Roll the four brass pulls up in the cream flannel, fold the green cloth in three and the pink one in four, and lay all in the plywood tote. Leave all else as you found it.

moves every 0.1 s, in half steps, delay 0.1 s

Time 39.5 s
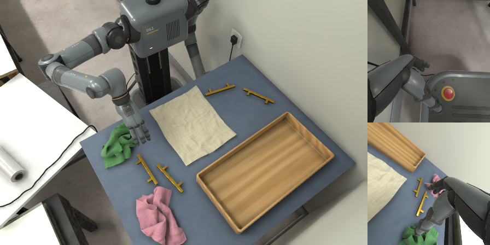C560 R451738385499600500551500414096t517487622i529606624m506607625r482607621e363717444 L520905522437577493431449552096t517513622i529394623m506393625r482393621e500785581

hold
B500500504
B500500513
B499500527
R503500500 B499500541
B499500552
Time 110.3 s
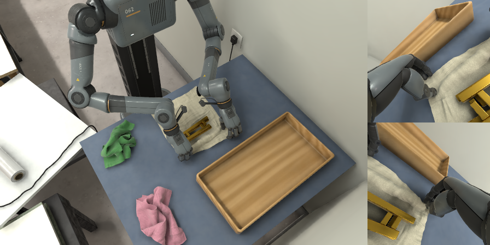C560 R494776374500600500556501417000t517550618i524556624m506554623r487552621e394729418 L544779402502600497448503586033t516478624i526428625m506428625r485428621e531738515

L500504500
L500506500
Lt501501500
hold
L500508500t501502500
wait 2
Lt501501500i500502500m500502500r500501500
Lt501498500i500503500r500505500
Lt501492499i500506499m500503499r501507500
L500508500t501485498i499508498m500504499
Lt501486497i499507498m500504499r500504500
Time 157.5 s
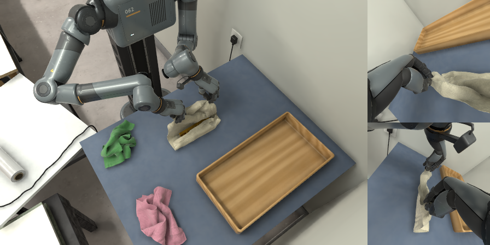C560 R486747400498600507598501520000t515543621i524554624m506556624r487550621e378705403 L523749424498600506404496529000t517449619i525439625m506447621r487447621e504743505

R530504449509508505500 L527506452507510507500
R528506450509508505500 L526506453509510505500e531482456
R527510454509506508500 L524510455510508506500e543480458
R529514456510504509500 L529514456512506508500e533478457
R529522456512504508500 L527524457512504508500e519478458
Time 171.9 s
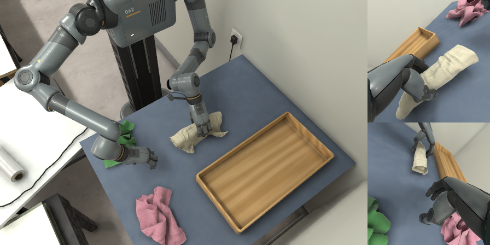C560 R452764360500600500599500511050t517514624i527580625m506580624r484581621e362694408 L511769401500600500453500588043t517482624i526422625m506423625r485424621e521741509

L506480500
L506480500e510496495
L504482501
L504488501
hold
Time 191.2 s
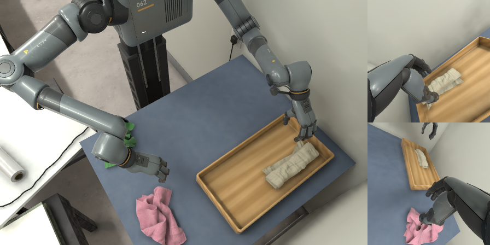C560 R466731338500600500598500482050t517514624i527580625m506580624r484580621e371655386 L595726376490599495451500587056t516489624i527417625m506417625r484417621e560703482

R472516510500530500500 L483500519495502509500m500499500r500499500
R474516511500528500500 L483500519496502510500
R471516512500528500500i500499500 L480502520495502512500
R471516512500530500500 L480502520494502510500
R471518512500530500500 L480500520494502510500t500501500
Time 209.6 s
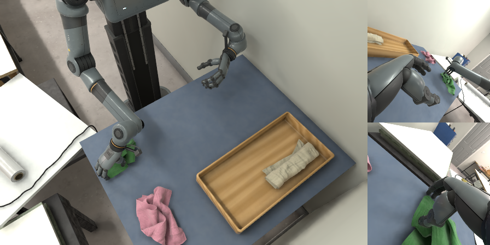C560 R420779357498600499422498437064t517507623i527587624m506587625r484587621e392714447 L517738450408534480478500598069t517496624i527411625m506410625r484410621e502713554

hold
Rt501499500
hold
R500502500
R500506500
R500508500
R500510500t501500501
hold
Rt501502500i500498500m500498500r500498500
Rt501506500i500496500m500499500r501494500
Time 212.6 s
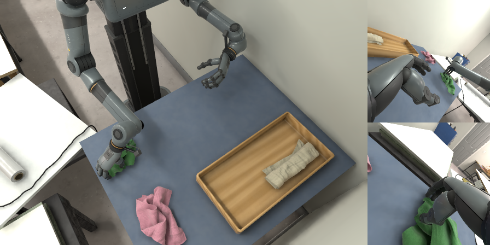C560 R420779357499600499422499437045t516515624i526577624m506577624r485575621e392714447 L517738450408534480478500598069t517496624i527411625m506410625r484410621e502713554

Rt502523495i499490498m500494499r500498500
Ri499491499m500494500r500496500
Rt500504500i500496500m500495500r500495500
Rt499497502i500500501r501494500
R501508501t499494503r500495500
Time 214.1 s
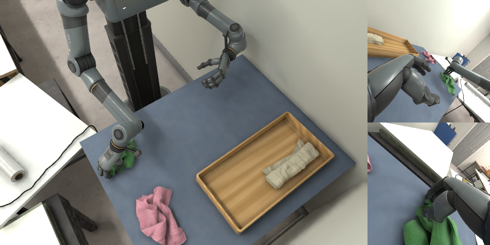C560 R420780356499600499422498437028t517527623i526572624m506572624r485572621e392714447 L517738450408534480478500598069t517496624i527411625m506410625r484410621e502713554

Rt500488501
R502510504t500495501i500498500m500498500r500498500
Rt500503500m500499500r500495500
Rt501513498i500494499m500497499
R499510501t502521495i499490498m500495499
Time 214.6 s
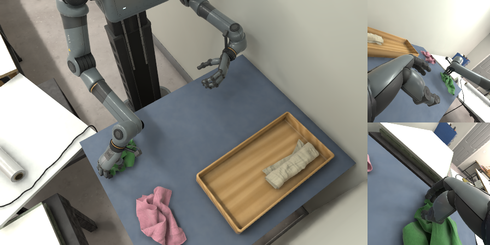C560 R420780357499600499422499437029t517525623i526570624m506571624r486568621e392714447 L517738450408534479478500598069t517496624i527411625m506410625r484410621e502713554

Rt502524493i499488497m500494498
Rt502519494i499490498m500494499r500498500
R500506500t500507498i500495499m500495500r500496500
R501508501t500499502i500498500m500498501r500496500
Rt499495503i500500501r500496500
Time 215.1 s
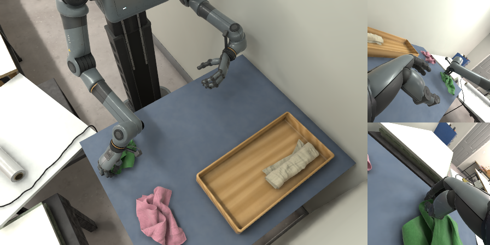C560 R420780357498600499422498437001t518545618i525561623m506564623r486564621e392714447 L517738450408534479478500598069t517496624i527411625m506410625r484410621e502713554

Rt499494503r500496500
Rt499495502i500501501m500500501
Rt500493502i500502501r500499500
Rt499491502i500503501m500500501r500502500
Rt499489503r500503500
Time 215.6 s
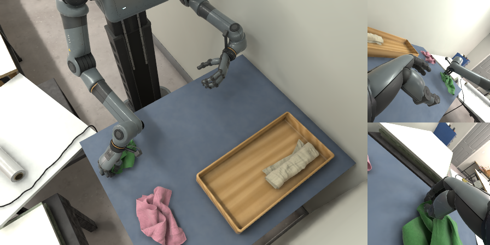C560 R420780356498600498422498437006t518539621i525560623m506563623r486561621e392714447 L517738450408534480478500598069t517496624i527411625m506410625r484410621e502713554

Rt499493503i500502501r500501500
Rt500497502m500501501r500497500
Rt501505499i500496499m500499500
Rt502513495i499491497m500495498r500496500
Rt502516494i499489497m500494498
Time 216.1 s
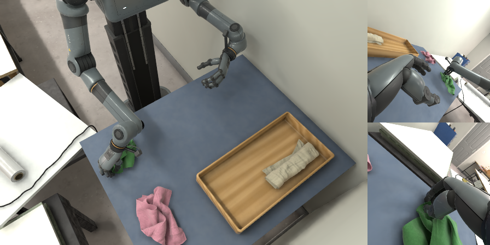C560 R420780357498600499422498437002t518542620i525558623m506562623r486560621e392714447 L517738450408534479478500598069t517496624i527411625m506410625r484410621e502713554

R499508501t502516493i499490496m500494498
Rt502516493
R500508500t502516493i499489496m500496499r500499500
R500510500m500496499
Rt502516493r500498500
Ri499488496m500495498
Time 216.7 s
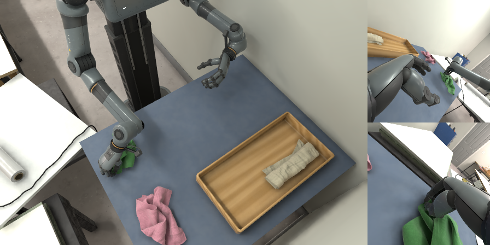C560 R420780357498600498422498437000t518545620i525558623m506558623r486558621e392714447 L517738450408534479478500598069t517496624i527411625m506410625r484410621e502713554

hold
Rt502517492r500499500
Ri499488496
hold
Rt503517492
Rr500499500
Ri499488496
hold
Rt503518492
Ri499487495m500495498
R500502497500500500500
R500498500m500494498
R501496501503500500500r500499500
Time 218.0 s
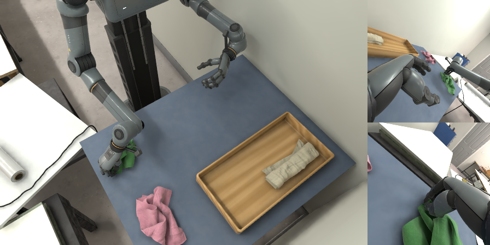C560 R420780356498600498422497437000t517545621i524558624m506558623r487555621e392714447 L517738450408534480478500598069t517496624i527411625m506410625r484410621e502714554

R503484503t503518491
R504472501
R503468500
R503470500
R503474500
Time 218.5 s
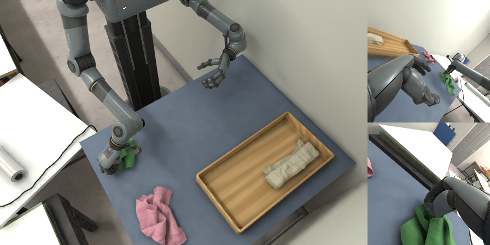C560 R421773357498600499422498437000t517545621i524558624m506558623r487554621e392714447 L517738450408534480478500598069t517496624i527411625m506410625r484410621e502713554

R503476500
R500482500
R500486500
hold
R501498499
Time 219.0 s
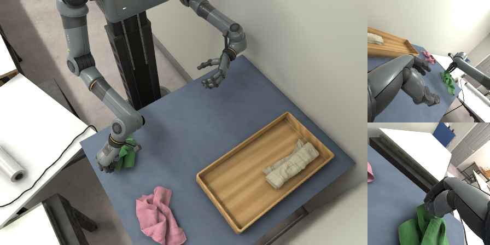C560 R421769357498600499422498437000t517545621i524558624m506558623r487554621e391714447 L517738450408534480478500598069t517496624i527411625m506410625r484410621e502713554

hold
hold
R501488501500496500500 L501500499
R506472502499492501500 L503500497
R509456502497486503500 L505500494
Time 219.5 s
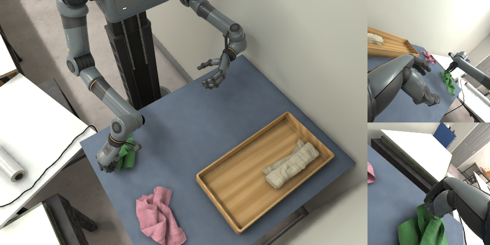C560 R422767357498600499423498436000t517545621i524558624m506558623r487554621e391714447 L517738450408534480478500598069t517496624i527411625m506410625r484410621e502713554

R511446502495482503500 L506500490
R511444502495480503500i499486495e475494502 L508500488
R513444503496480504500e476494497 L506502490
R514444505496480504500m500494498e481494497 L506502490
R517444505495480503500t503519491e483496498 L508500488
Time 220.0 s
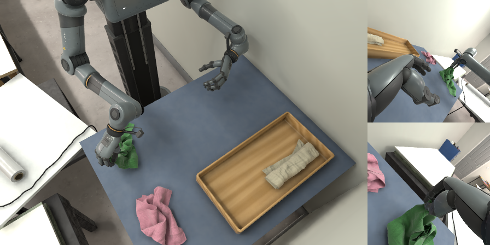C560 R425751357495600494438492422000t517545621i524557624m506558623r487554621e385713448 L519738447408534480478500598069t517496624i527411625m506410625r484410621e504714551

R519446506495480503500r500499500e484494497 L508500488
R519446506496482504500 L506500490
R519448506493482505500i499486494m500494497 L508500488
R520448504492482503500 L509500487
R522450506492482503500 L508500485
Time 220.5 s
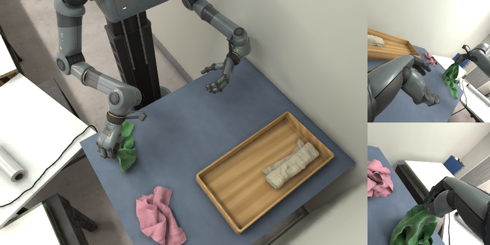C560 R431736358493599486453485413000t517545621i524557624m506557623r487553621e381711447 L521738443408534480478500598069t517496624i527411625m506410625r484410621e507715547

R526448507492482503500 L508500485
R527450508492482503500 L508500485
R529450510490482502500e491492486 L509500484500500503500
R530452508490484502500 L509500484
R532452509490484502500 L510500485
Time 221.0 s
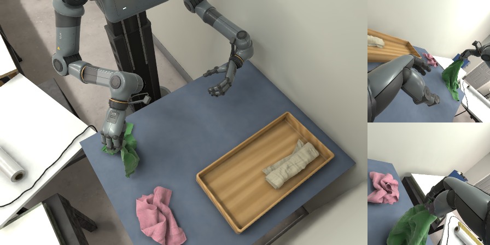C560 R439721360493597476469476408000t517545621i524557624m506557623r487553621e380710444 L524738439408533480478500598069t517496624i527411625m506410625r484410621e510715543

R533452511490482502500 L510500485
R533454511492482503500 L509500484499498501500
R533454511492484503500 L508500485
R533454511490484502500 L508500485
R533454514490482502500e500492479 L508500485
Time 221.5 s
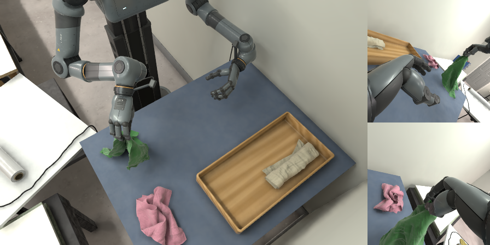C560 R447710363495595468484468407000t516545621i524557624m506557623r487553621e381709440 L526738435408532479478500597069t517496624i527411625m506410625r484410621e512715540

R533454514490482502500e500490476 L508500488500500503500
R533456514492482501500 L506500490
R532454512490480499500 L506500490
R532456515490480499500 L506500490
R534456516490482496500 L505500488
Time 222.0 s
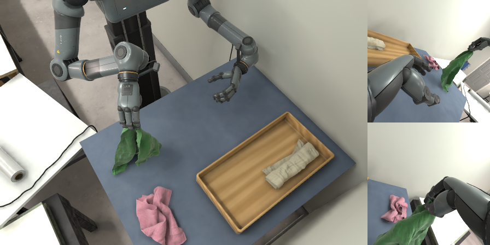C560 R458696367502591458502458409000t516545621i524557624m506557623r487553621e382707434 L528738432407530479478500597069t517496624i527411625m506410625r484410621e514715536

R532456515490482496500 L506500490499500501500
R534456516490480499500 L505500491
R536458516490480499500 L505500491
R534458516489480498500e504488480 L505500491501500501500
R535458518489480498500e504488480 L505500491500500503500
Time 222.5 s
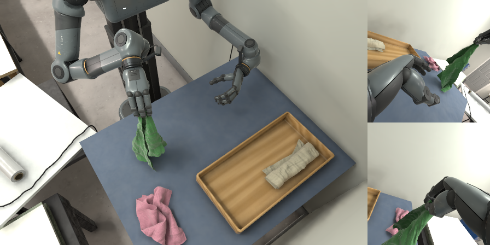C560 R468683371512586450518449416000t516545621i524557624m506557623r487553621e384705429 L530738429407529479478500598069t517496624i527411625m506410625r484410621e516715533

R535460518491480498500e509490481 L505500491
R534462516491482498500 L504500493
R529468515491484498500 L502502494
R522476511493488499500 L503500497
R515482508496492499500 L501498499499500501500
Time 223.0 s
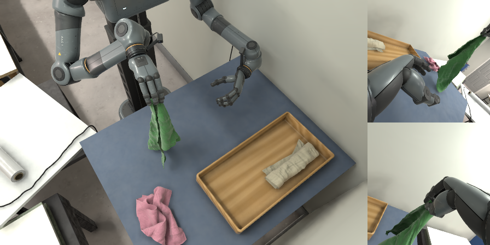C560 R477674375521581446530442424000t516545621i524557624m506557623r487553621e387702425 L531738427406528479478500598069t517496624i527411625m506410625r484410621e517715531

R507490504499496499500
R503496503 L499500499
hold
L500500500
hold
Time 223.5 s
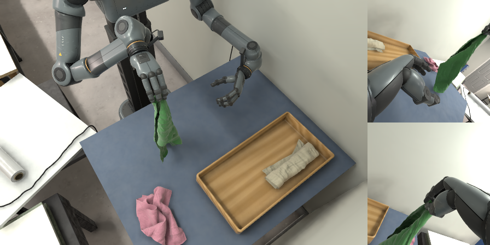C560 R478673375523581446531441425000t516545621i524556624m506557623r487553621e388702425 L531738427406528479478500598069t517496624i527411625m506410625r484410621e517715531

hold
hold
hold
hold
hold
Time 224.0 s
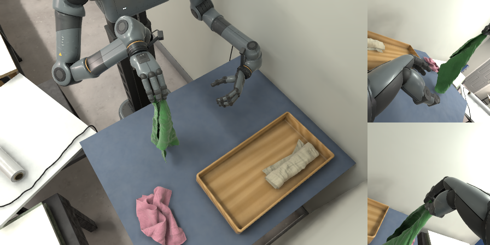C560 R478673375523581446531441425000t516545621i524556624m506557623r487553621e388702425 L531738427406528479478500598069t517496624i527411625m506410625r484410621e517715531

hold
hold
hold
hold
hold
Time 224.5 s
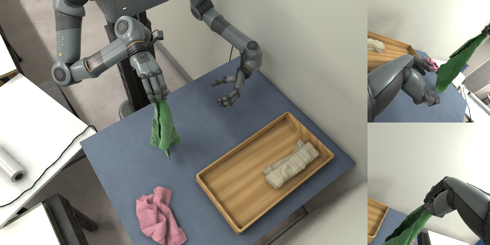C560 R478673375523581446531441425000t516545621i524556624m506557623r487553621e388702425 L531738427406528479478500598069t517496624i527411625m506410625r484410621e517715531

hold
hold
hold
hold
hold
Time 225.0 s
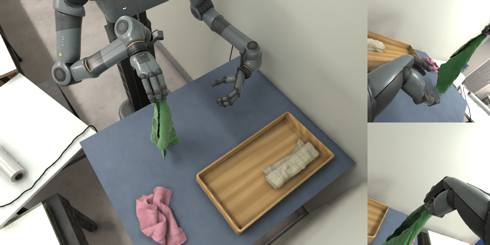C560 R478673375523581446531441425000t516545621i524556624m506557623r487553621e388702425 L531738427406528479478500598069t517496624i527411625m506410625r484410621e517715531

hold
hold
hold
hold
hold
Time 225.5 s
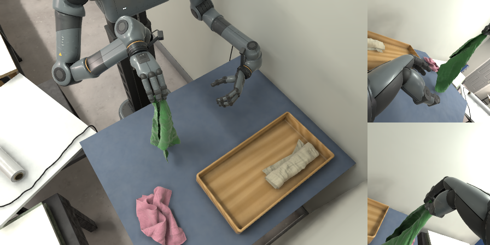C560 R478673375523581446531441425000t516545621i524556624m506557623r487553621e388702425 L531738427406528479478500598069t517496624i527411625m506410625r484410621e517715531

hold
hold
hold
hold
hold
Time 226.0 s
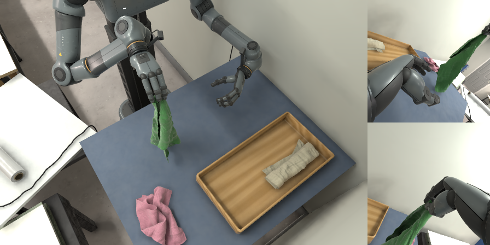C560 R478673375523581446531441425000t516545621i524556624m506557623r487553621e388702425 L531738427406528479478500598069t517496624i527411625m506410625r484410621e517715531

hold
hold
hold
hold
hold
L494490486501496501500t500499500r500501500
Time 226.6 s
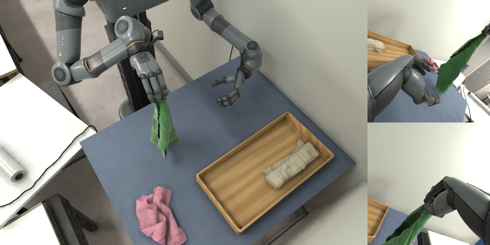C560 R478673375523581446531441425000t516545621i524556624m506557623r487553621e388702425 L531738427406528479478500598069t517496624i527411625m506410625r484410621e517715531

L487480472500492503500t500495500i500502500m500502500r500504500
L476470457499490501500t500498500r500502500
L469464448499486504500t500495500i500504500m500505500r500505500e484504491
L465460443499484504500t500496500i500504500m500505500r500505500e490502496
L465460443499482504500t500496500i500504500m500505500e500500500
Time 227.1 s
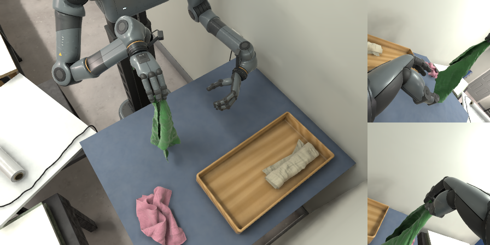C560 R478673375523581446531441425000t516545621i524556624m506557623r487553621e388702425 L524730414408525468467500595060t517491624i527414625m506415625r484416621e514716529

L464460444499482504500t500496500i500504500m500505500r500505500e504500498
L463460446499484504500t500496500i500504500m500505500r500505500e507498495
L461462444497484503500t500496500i500505500m500505500r500505500e496500486
L460464446497484503500t500496500i500505500m500505500r500505500e495500482
L458464444498484506500t500496500i500505500m500505500e505500483
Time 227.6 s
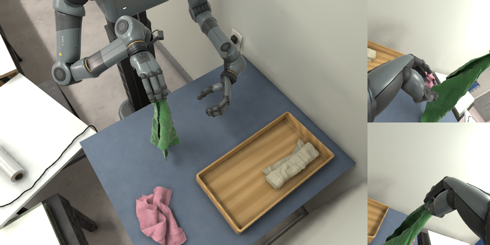C560 R478673375522581446531441425000t516545621i524556624m506557623r487553621e388702425 L514719398413521454453500588048t517486624i526421625m506422625r485423621e514716526

L457466446498484506500t500496500i500505500m500505500r500504500e499500477
L457466446497486503500t500496500i500505500e488500471
L456464447497486503500t500496500i500505500m500503500r500503500e485500465
L457470452497486503500t500499500i500501500m500501500e481502467
L461474457496488504500t500494499i500504499m500503499r500502500e475502467
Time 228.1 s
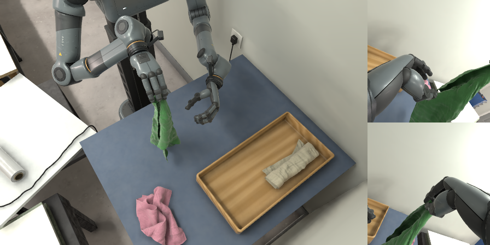C560 R478673375522581446531441425000t516545621i524556624m506557623r487553621e388702425 L504711384419517444443499582036t517480624i526428625m506427625r485427621e514716520

L471480466497490503500t500498500i500501500m500501500e477500474
L479484476499492501500t500496500i500503500m500501500e483498480
L488492489t501491498i500506499m500503499
Lt499500500i500499500m500501500
Lt500502500i500498500m500499500
